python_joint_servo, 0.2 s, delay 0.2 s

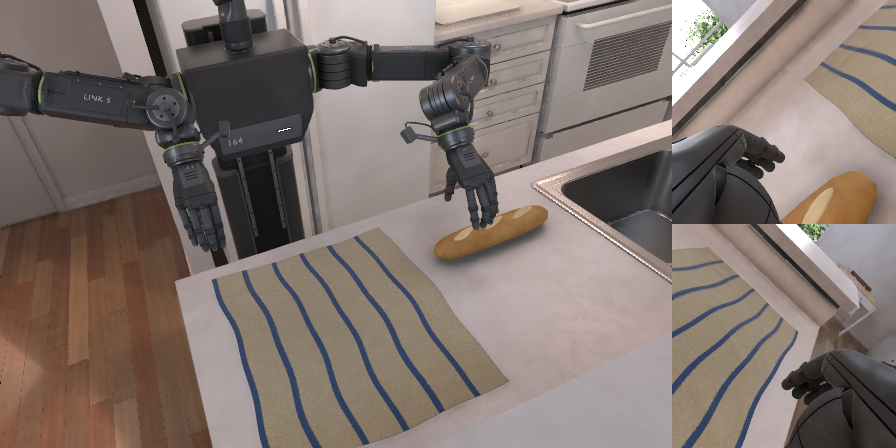R joints 137 51 -125 131 77 -66 81, 455 -166 148, 0 0 -100, 100 0 0, 76, tips 13 -5 105, 18 84 106, 3 84 105, -10 85 102, -23 84 88. L joints 88 63 -81 111 63 -73 52, 549 267 99, 0 0 -100, -100 -2 0, 81, tips 13 9 104, 18 -87 105, 3 -88 106, -11 -88 103, -23 -85 88. Torso joints 700. Base. Camera 1167 -177 643, -76 24 -60, 36 93 -8
right.servo_j([2.398, 0.896, -2.177, 2.293, 1.338, -1.148, 1.414])
right.gripper.move(0.076)
right.move_thumb(0.013, -0.005, 0.105)
right.move_index(0.018, 0.084, 0.106)
right.move_middle(0.003, 0.084, 0.105)
right.move_ring(-0.010, 0.085, 0.102)
right.move_little(-0.023, 0.084, 0.088)
left.servo_j([1.543, 1.105, -1.417, 1.940, 1.107, -1.275, 0.902])
left.gripper.move(0.081)
left.move_thumb(0.013, 0.009, 0.104)
left.move_index(0.018, -0.087, 0.105)
left.move_middle(0.003, -0.088, 0.106)
left.move_ring(-0.011, -0.088, 0.103)
left.move_little(-0.023, -0.085, 0.088)
torso.move(0.700)
base.move(0.000, 0.000, 0.000)

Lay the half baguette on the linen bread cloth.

right.move_index(0.017, 0.083, 0.106)
left.servo_j([1.536, 1.196, -1.412, 1.901, 1.152, -1.221, 0.793])
left.move_thumb(0.013, 0.010, 0.103)
left.move_index(0.018, -0.089, 0.105)
left.move_middle(0.003, -0.089, 0.106)
left.move_ring(-0.011, -0.090, 0.103)
left.move_little(-0.023, -0.088, 0.086)
